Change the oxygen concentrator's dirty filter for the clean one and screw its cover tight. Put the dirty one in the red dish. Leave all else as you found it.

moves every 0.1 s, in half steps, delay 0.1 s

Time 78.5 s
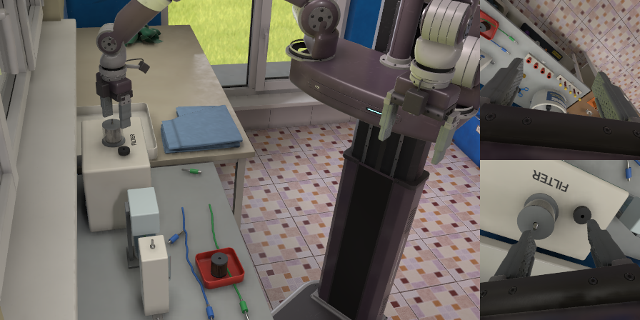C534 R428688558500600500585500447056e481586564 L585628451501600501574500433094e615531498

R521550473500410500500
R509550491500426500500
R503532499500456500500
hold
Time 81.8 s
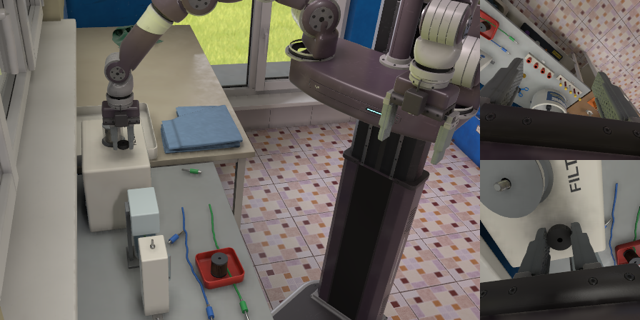C534 R431699553500600500594500533031e481592562 L585628451501600501574500433094e615531499

R493420517501406498500
R483438532501408498500
R467464553501406498500
R458488566500408500500
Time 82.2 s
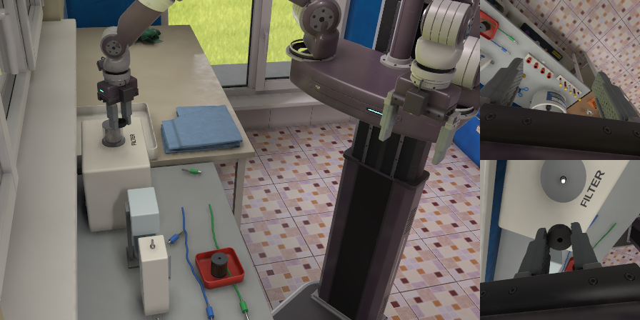C534 R427686559500600500552500585031e481585566 L585628451501600501574500433094e615531499

R461504561500432500500
R471512546502460501500
R487514525
R498512508501496503500
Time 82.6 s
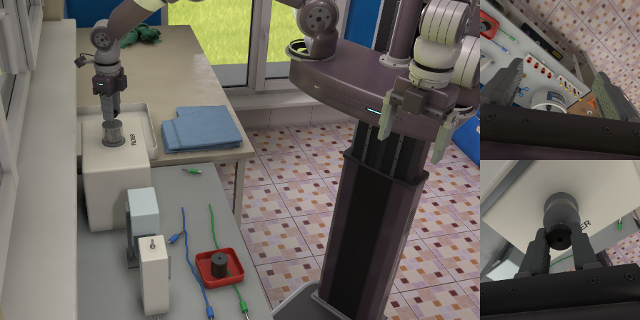C534 R421688568501600500520500598031e478591571 L584628451501600501574500433094e615531499

R503510499
R505510498
R503506499
hold
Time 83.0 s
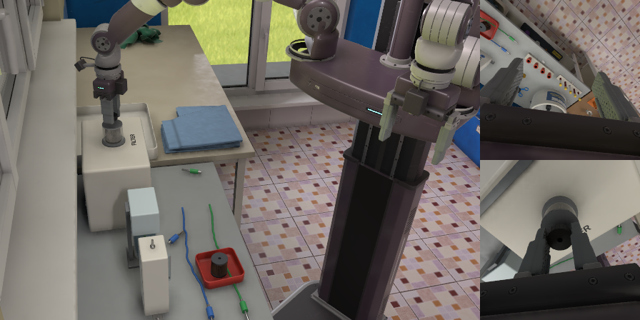C534 R421691568500600500520500598031e478593571 L585628451501600501574500433094e615531499

hold
hold
R504500500
R504504500
R504506500
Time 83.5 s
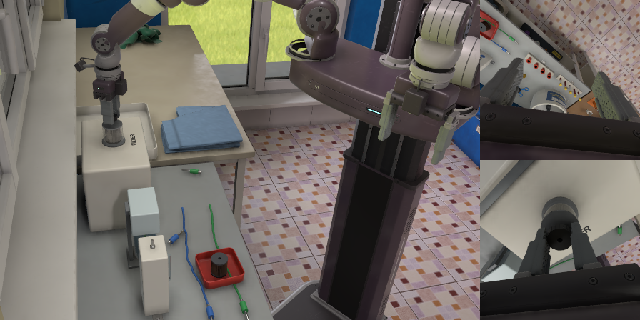C534 R421691568500600500520500598031e477593571 L585628451501600501574500433094e615531499

R502506501500508500500
R502502501500548500500
R502500501500592500500
R502500501499616502500
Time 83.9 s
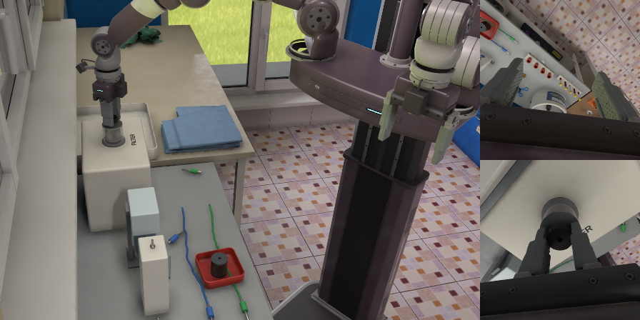C534 R421692568500600500542500591031e477594571 L585628451501600501574500433094e615531499

R502500501499622502500
R502500501499622502500
R502500501497622501500
R502500501497622501500
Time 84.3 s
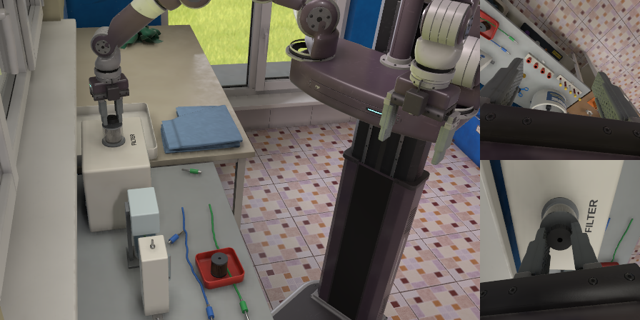C534 R421692568500600500596500526031e477594571 L585628451501600501574500433094e615531498

R504500502499622502500
R504500502499622502500
R504498502499622502500
R504498502499622502500
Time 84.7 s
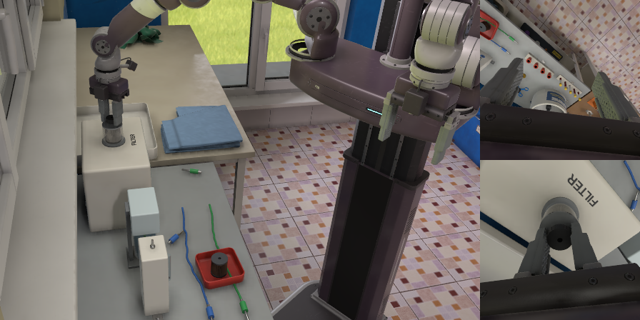C534 R421692568500600500582500442031e477594571 L585628451501600501574500433094e615531499

R504498500500622500500
R504500500500622500500
R504500500499620502500
R504500500499620502500
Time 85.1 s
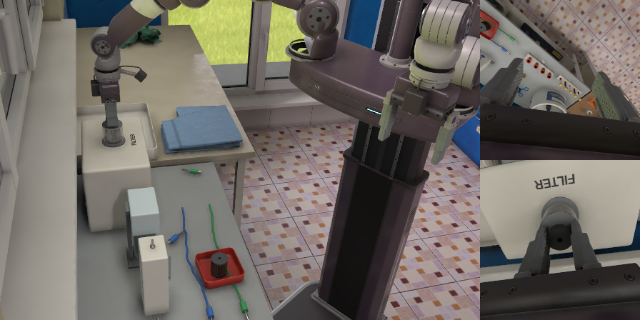C534 R421692568500600500508500400031e477594571 L585628451501600501574500433094e615531499

R504500500497622501500
R504500500497622501500
R504498500497622501500
R504498500497622501500
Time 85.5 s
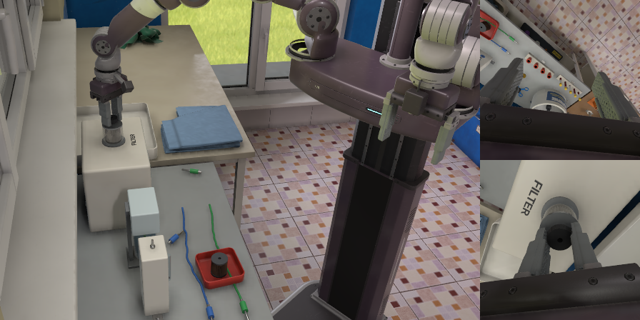C534 R421692568500600500429500430031e477594571 L585628451501600501574500433094e615531499

R503498499499622502500
R503498499499622502500
R503498499499622502500
R503498499499622502500
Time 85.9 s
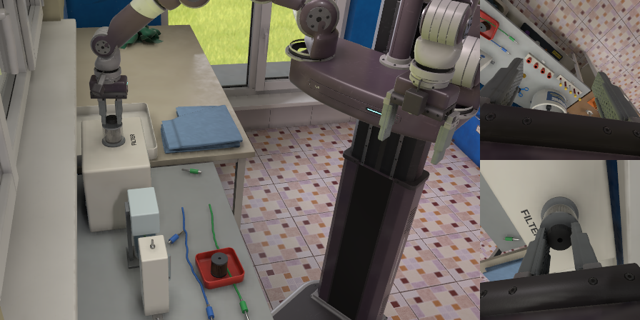C534 R421693568500600500401500510031e477594571 L585628451501600501574500433094e615531499

R503498499499622502500
R503498499499622502500
R502498501499614502500
R502498501499582502500
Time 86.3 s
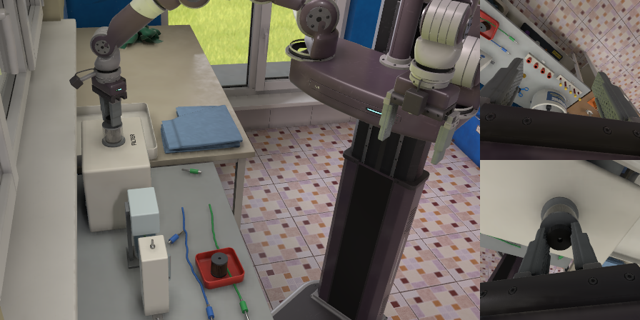C534 R421693568501600500444500583031e477594571 L585628451501600501574500433094e615531499

R502498501501546503511
R502498501501518503500
hold
R503498499500500500500
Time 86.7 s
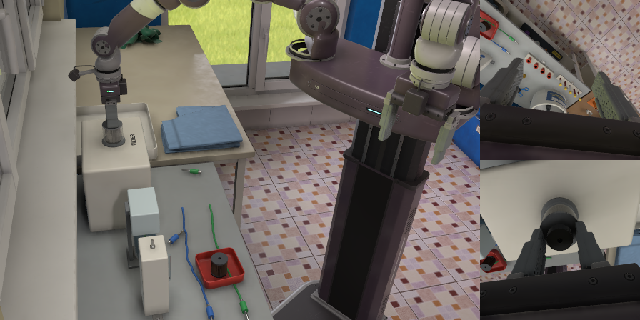C534 R421693568500600500472500596042e477594571 L585628451501600501574500433094e615531499

hold
hold
hold
R504496502500450500500
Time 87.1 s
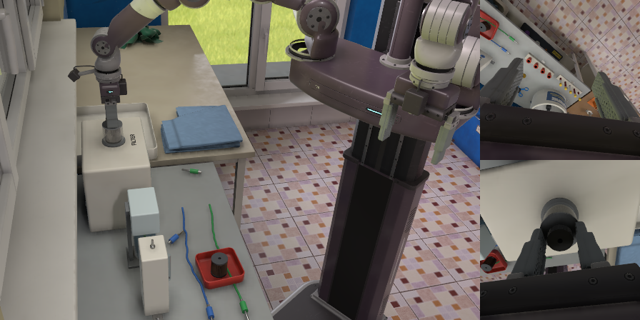C534 R421693568500600500472500596042e477594571 L585628451501600501574500433094e615531499

R504496502500402500500
R503498499500378500500
R503498499500376500500
R503498499500376500500
